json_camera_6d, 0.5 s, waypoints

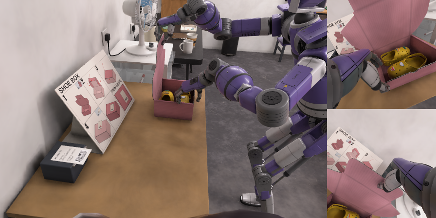R -12 -304 1160, -27 80 54, -96 -28 -6, 0, tips 14 39 124, 17 51 124, 1 50 125, -14 50 122. L 116 -47 1169, 0 68 73, 99 9 -8, 68, tips 15 -6 124, 21 -88 125, 4 -89 126, -12 -89 122. Base. Camera 1472, 3 -84 -54
{"right": {"position": [-0.012, -0.304, 1.160], "rotation": [-0.109, 0.535, -0.837, -0.958, -0.283, -0.056], "gripper": 0.000, "thumb": [0.014, 0.039, 0.124], "index": [0.017, 0.051, 0.124], "middle": [0.001, 0.050, 0.125], "ring": [-0.014, 0.050, 0.122]}, "left": {"position": [0.116, -0.047, 1.169], "rotation": [0.119, -0.726, 0.677, 0.993, 0.090, -0.078], "gripper": 0.068, "thumb": [0.015, -0.006, 0.124], "index": [0.021, -0.088, 0.125], "middle": [0.004, -0.089, 0.126], "ring": [-0.012, -0.089, 0.122]}, "base": [0.000, 0.000, 0.000]}

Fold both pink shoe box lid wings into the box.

{"right": {"position": [-0.008, -0.303, 1.164], "rotation": [-0.137, 0.533, -0.835, -0.873, -0.464, -0.153], "gripper": 0.000, "thumb": [0.019, 0.069, 0.109], "index": [0.020, 0.036, 0.117], "middle": [0.005, 0.040, 0.120], "ring": [-0.012, 0.043, 0.119]}, "left": {"position": [0.115, -0.044, 1.171], "rotation": [0.120, -0.731, 0.672, 0.993, 0.088, -0.081], "gripper": 0.068, "thumb": [0.015, -0.005, 0.125], "index": [0.021, -0.088, 0.125], "middle": [0.004, -0.089, 0.125], "ring": [-0.012, -0.089, 0.122]}, "base": [0.000, 0.000, 0.000]}
